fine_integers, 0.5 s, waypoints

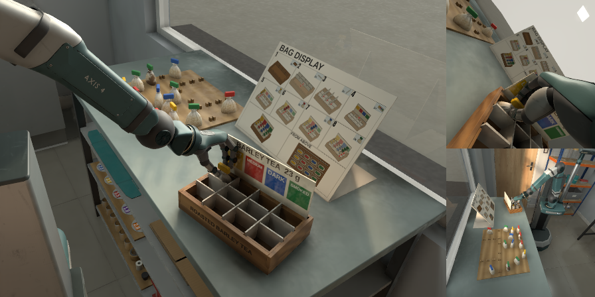R 167 -469 95, -8 -34 -94, 39 -88 28, 18, tips 15 30 124, 21 63 125, 4 64 125. Base. Camera -475 -173 642, 74 -34 -57, -39 -92 5
16674,-46915,9545,27580,5375,-2051,1843,1469,3004,12428,2069,6316,12499,418,6378,12518,0,0,0

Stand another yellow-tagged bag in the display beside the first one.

19016,-43505,11744,27658,5988,-1505,3841,1469,2004,12428,2070,7416,12499,418,7378,12518,16,0,-1
